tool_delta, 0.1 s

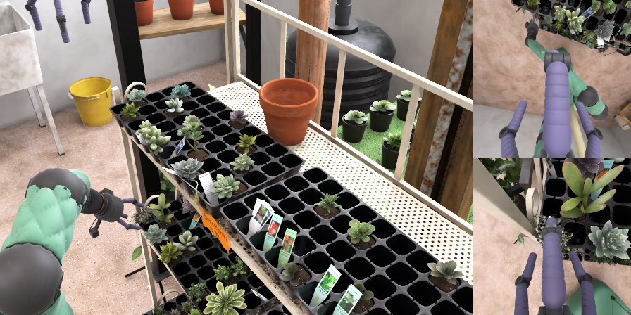R -362 1135 1224, 51 73 45, 85 -34 -40, 72. L -367 403 1001, 0 100 0, 98 0 -19, 102. Camera 1227, -1 59 81, 100 2 0

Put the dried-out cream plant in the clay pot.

R501499513500501500500 L500500500500500500500
